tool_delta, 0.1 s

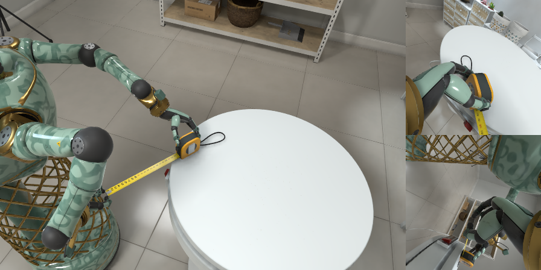R -211 726 412, 66 55 51, -61 0 79, 6, tips 15 26 91, 16 52 92, 6 37 53. L -3 688 575, 34 47 -82, -76 -38 -53, 62, tips 15 -2 105, 19 -74 106, 5 -79 105. Camera 847, 4 75 66, 100 -6 0

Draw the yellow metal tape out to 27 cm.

R519502473499501500494t501513493i502486491m500500500 L497498501500499499485t500465495i498519499m499513499
